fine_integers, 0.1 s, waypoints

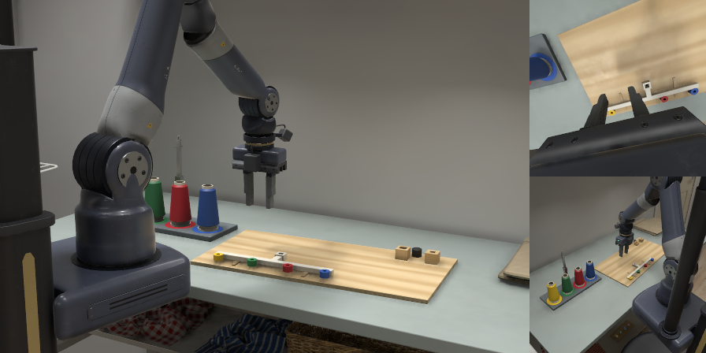R 452 0 128, 4 2 -100, 26 -96 -1, 39. Camera -758 -1106 544, 73 65 -21, 67 -74 0
45222,33,12754,-30982,-4157,-587,3877

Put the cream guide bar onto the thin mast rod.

43710,-7661,6866,-31151,-4347,28,3877
